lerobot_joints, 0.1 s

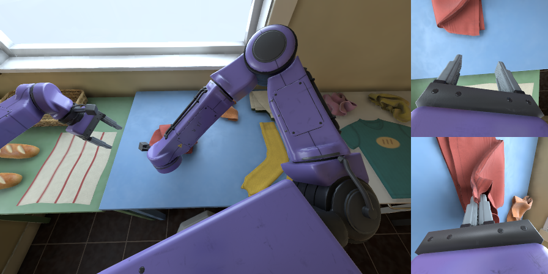R joints 116 10 55 121 39 92 18, 445 -49 894, 58 -22 -78, 73 -28 63, 7. L joints 102 45 74 86 96 91 -121, 537 163 956, -15 -39 -91, -78 61 -13, 70. Torso joints 731. Base. Head -24 57. Camera 114 -28 1433, 49 -22 -84, -41 -91 0
{"right_j1.pos": 115.6, "right_j2.pos": 9.9, "right_j3.pos": 55.1, "right_j4.pos": 120.6, "right_j5.pos": 38.7, "right_j6.pos": 92.1, "right_j7.pos": 18.0, "right_grip.pos": 7, "left_j1.pos": 101.7, "left_j2.pos": 45.1, "left_j3.pos": 73.7, "left_j4.pos": 86.1, "left_j5.pos": 96.0, "left_j6.pos": 90.5, "left_j7.pos": -121.3, "left_grip.pos": 75, "t1.pos": 731.2, "forward.pos": 0.0, "left.pos": 0.0, "turn_left.pos": 0.0, "pan.pos": -24.0, "tilt.pos": 57.4}

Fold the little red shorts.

{"right_j1.pos": 114.4, "right_j2.pos": 5.0, "right_j3.pos": 53.5, "right_j4.pos": 121.0, "right_j5.pos": 35.1, "right_j6.pos": 95.0, "right_j7.pos": 22.8, "right_grip.pos": 6, "left_j1.pos": 102.1, "left_j2.pos": 45.7, "left_j3.pos": 73.8, "left_j4.pos": 85.8, "left_j5.pos": 96.3, "left_j6.pos": 91.4, "left_j7.pos": -123.6, "left_grip.pos": 75, "t1.pos": 731.2, "forward.pos": 0.2, "left.pos": 0.0, "turn_left.pos": 0.0, "pan.pos": -24.0, "tilt.pos": 57.4}
